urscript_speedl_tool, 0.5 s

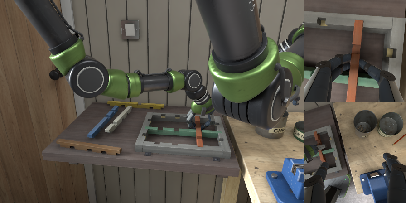R 368 252 669, 9 95 30, 95 1 -31, 126, tips 0 -75 146, 12 74 147, -12 74 147. L 184 437 814, -3 94 33, 99 7 -13, 13, tips 0 15 143, 12 -16 145, -12 -16 145. Base. Camera 464, 0 37 93, 100 1 0

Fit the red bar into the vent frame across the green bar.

speedl(in_tool([-0.001, 0.000, -0.001, 0.00, 0.00, 0.00]), a=5) # right
rq_move(0) # right
set_thumb([0.000, 0.000, 0.000]) # right
set_index([0.000, 0.000, 0.000]) # right
set_middle([0.000, 0.000, 0.000]) # right
speedl(in_tool([-0.002, 0.007, 0.009, 0.03, -0.02, 0.01]), a=5) # left
rq_move(255) # left
set_thumb([0.000, 0.000, 0.000]) # left
set_index([0.000, 0.000, 0.000]) # left
set_middle([0.000, 0.000, 0.000]) # left
set_base([0.000, 0.000, 0.000])
